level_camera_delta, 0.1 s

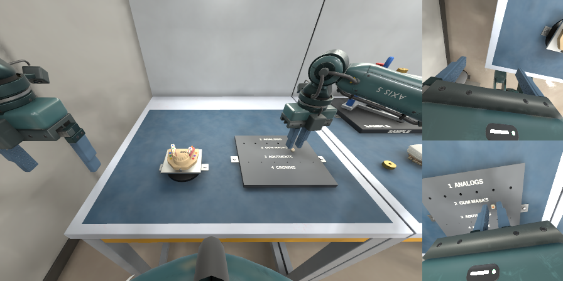R 243 306 352, 0 100 0, 100 0 10, 18. L -276 221 197, 0 100 0, 100 0 0, 110. Base. Head 0 40. Camera 345, 0 64 77, 100 0 0

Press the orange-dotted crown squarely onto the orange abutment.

R500507500500498500500 L500500500 B500500500
